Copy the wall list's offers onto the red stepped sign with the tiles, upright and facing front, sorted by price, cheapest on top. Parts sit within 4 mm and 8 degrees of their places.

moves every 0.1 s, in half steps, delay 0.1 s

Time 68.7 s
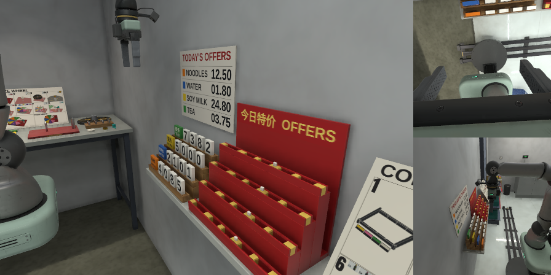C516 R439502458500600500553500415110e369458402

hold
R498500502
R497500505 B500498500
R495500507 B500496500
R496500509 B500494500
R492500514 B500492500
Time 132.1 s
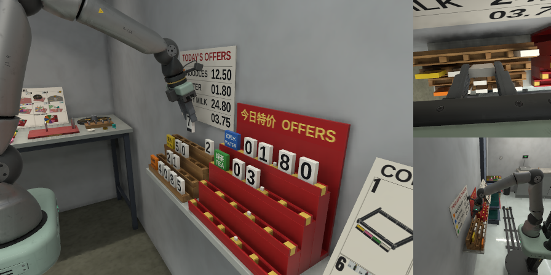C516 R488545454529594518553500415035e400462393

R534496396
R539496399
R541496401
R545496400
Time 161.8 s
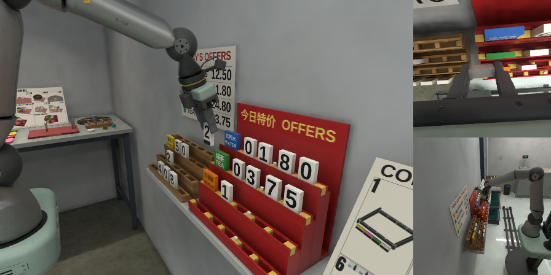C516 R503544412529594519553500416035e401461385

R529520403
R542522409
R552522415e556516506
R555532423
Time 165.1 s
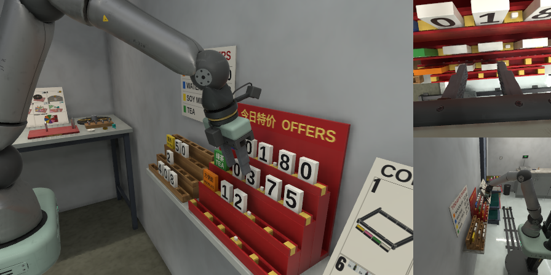C516 R517555386529594518553500415044e416465384

R456478591
R452488594
R452494594
R452496594
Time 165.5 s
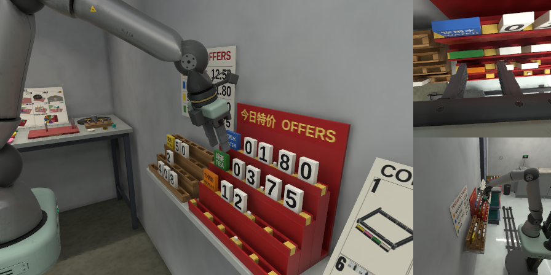C516 R508552404529594518553500415044e408463386

R454496594
R452496594
R452498596
R452496596
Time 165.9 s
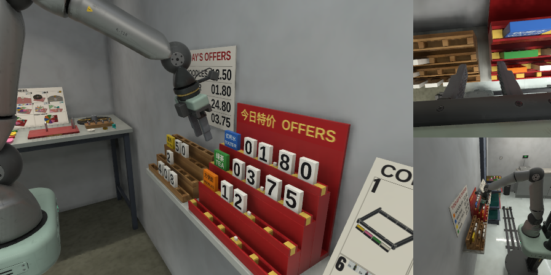C516 R497551424529594518553500415044e401461387

R452496594
R452496594
R452498596
R454502594
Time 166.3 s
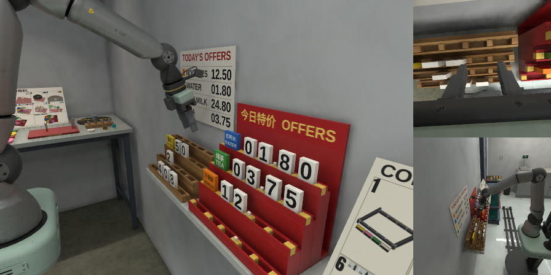C516 R486550446529594518553500415044e398461390

R454508592
R458528583
R466556569e507514550
R478574545
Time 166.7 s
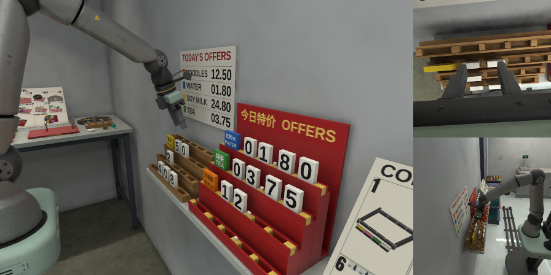C516 R476555465529594518553500415044e398462397

R489576518
R498564502
R500550498
R500530500
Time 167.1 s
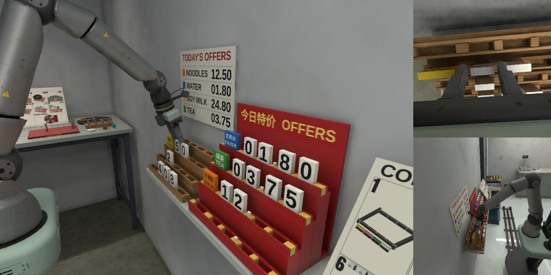C516 R474571469529594518553500415044e402466407

R500512500
hold
hold
hold
R502498500500500500482
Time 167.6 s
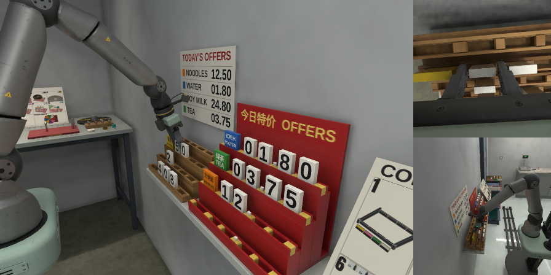C516 R474573469529594518553500415044e402466408

hold
R500500500
hold
R500486500
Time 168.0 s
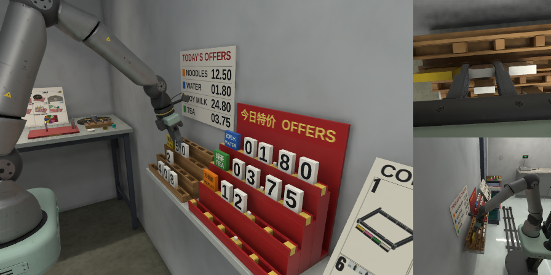C516 R474573469529594518553500415035e402466408

R500460500
R501434496
R502414487
R508418466
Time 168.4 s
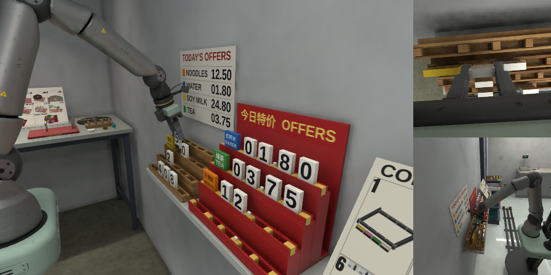C516 R474562468529594518553500415035e400464404

R519440436
R527464414
R527484404
R529498399
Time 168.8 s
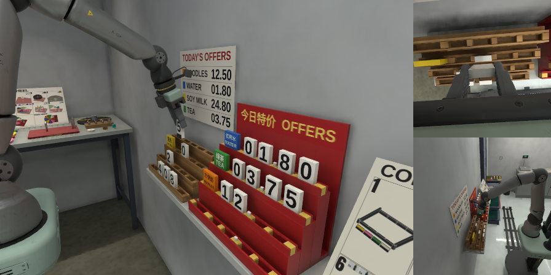C516 R480550450529594519554500416035e395460390

R530504399
R533504401
R535504402
R539504403
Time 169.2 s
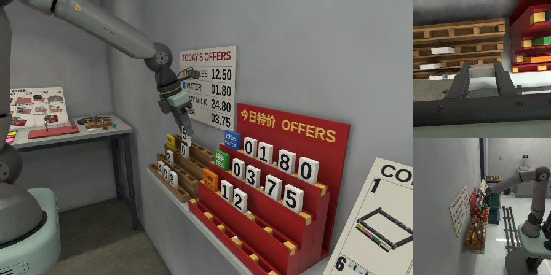C516 R486551431529594519554500416035e394459385

R542504405
R546504406
R548506408
R553506409
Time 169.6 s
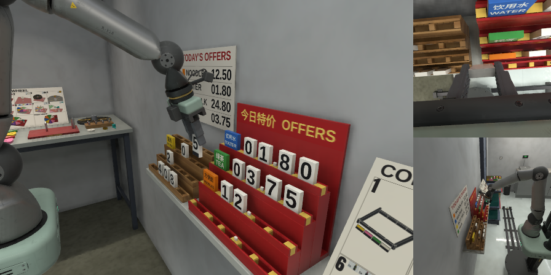C516 R496552410529594518554500416035e397460383

R555504411
R557504412
R560504414
R564506417
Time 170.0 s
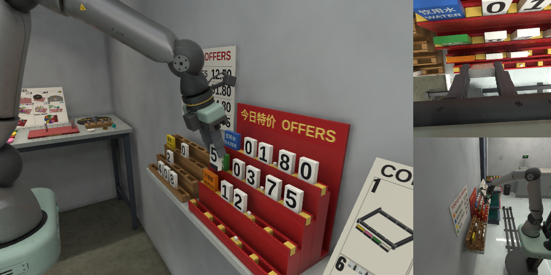C516 R510553388529594518554500416035e410463384

R565508419e569528502
R563516422
R562528426
R552542438
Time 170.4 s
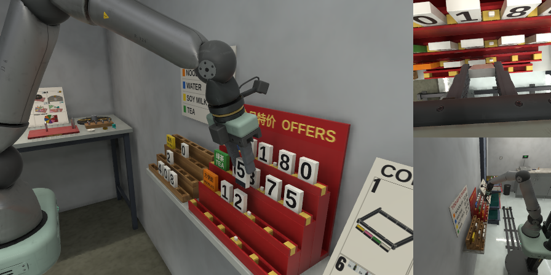C516 R522556372529594518554500416035e422468384

R533556459
R515556481
R505546495
R500528500
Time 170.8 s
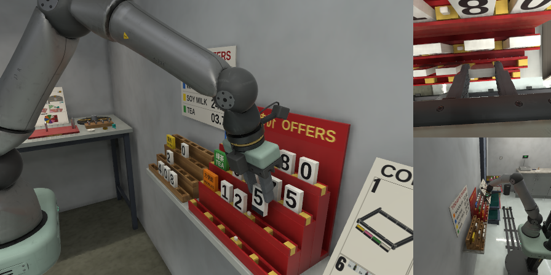C516 R529568364529594518554500416035e434475381

R498512500
hold
hold
R500500502
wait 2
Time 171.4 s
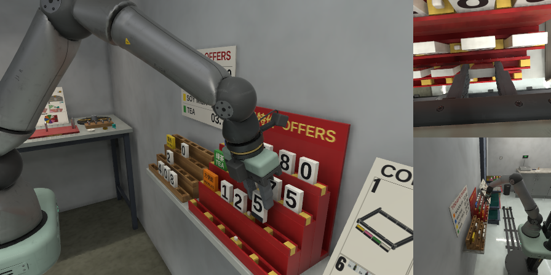C516 R529570365529594518553500415035e435475381

R500508500
R500516500
R502522500
R502524500
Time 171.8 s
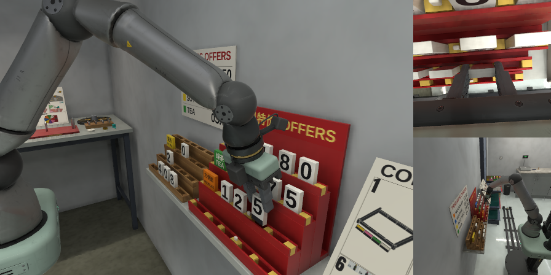C516 R529572365529594518554500416035e435476381

R500522500
R500516500
R500508500
hold
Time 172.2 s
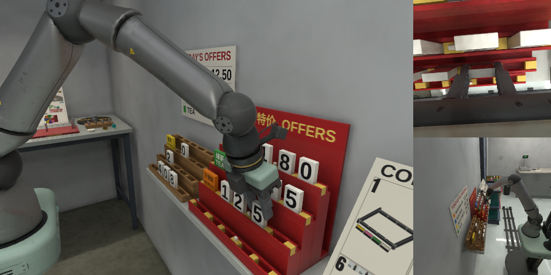C516 R529576365529594518553500415035e437477380

hold
R500502500500500500510
R500502500500500500509
hold
hold
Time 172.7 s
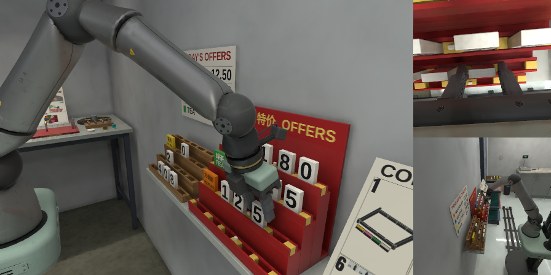C516 R529577365529594518553500415044e437477380

R500484500
R500456500
R497430505
R492410514
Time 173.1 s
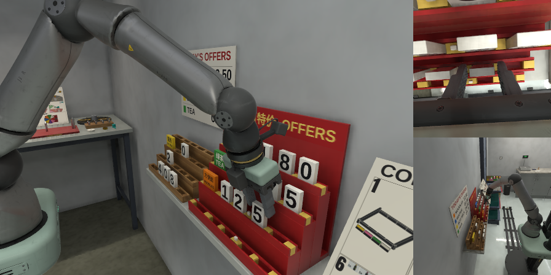C516 R529570365529594518553500415044e434475381

R484414535
R469436565
R456460585
R452476594e442474527
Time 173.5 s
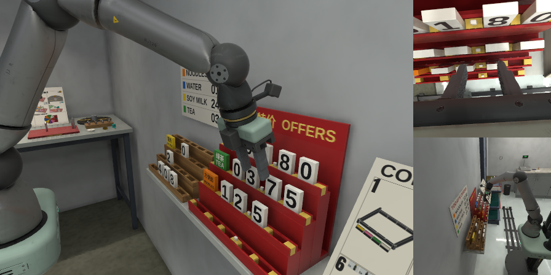C516 R525555373529594518553500415044e425470383

R452488596
R453494598
R450494596
R451494598
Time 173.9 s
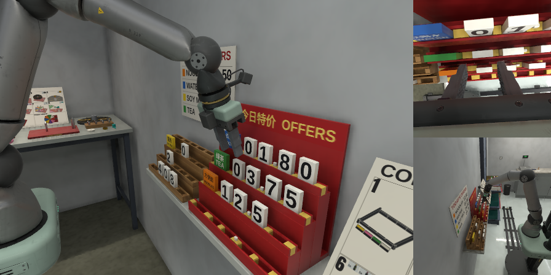C516 R513551396529594518553500415044e410463388

R451494598
R450494596
R450494596
R451494598
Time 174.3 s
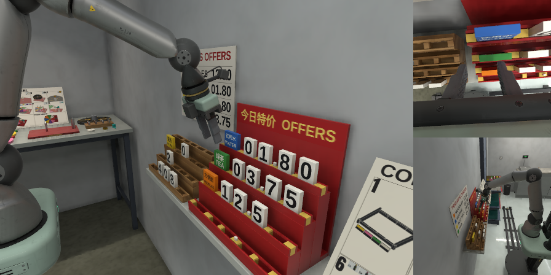C516 R503550415529594518553500415044e403462389

R451494598
R451494598
R452500596
R452508596
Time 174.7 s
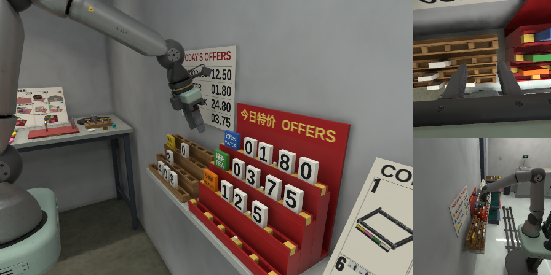C516 R492549437529594518553500415044e398461391

R456532585
R467562565
R481580540
R491582516
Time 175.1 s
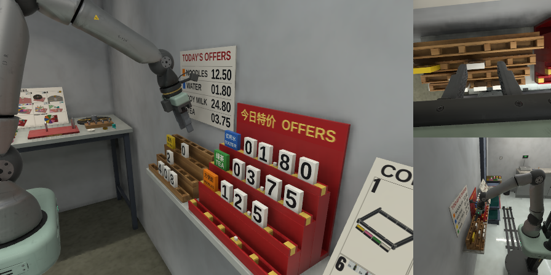C516 R482556455529594518553500415044e398462397

R498570502e516514534
R502550498
R498530500
R500512498
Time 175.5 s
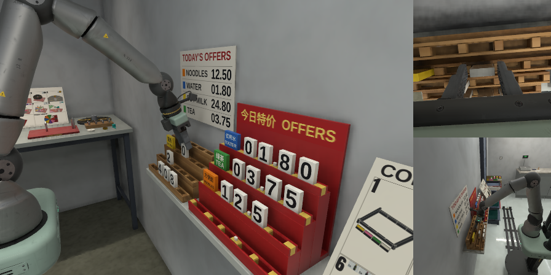C516 R481571458529594518554500416044e402465405

R500502500
hold
hold
R500500500500500500482
hold
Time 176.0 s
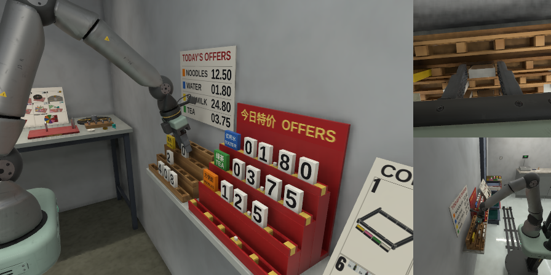C516 R481573457529594518553500415044e403466405

hold
hold
R500484500
R500458500
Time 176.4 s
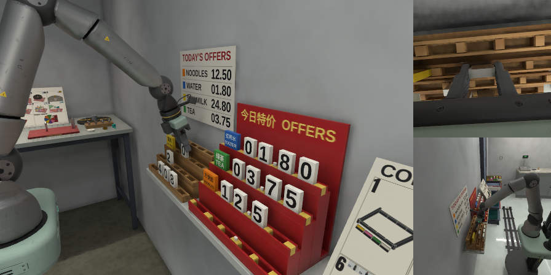C516 R481571457529594518553500415035e402465405

R505436483
R512428455
R522438429
R526460410
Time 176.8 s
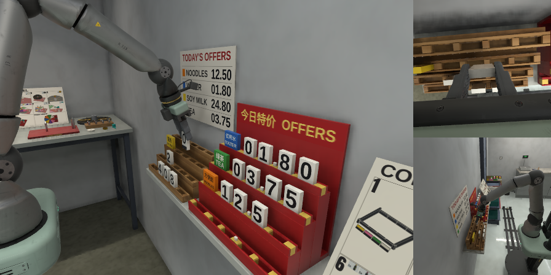C516 R483559451529594518553500415035e399463398

R529480399
R530490395
R534496396
R536498398
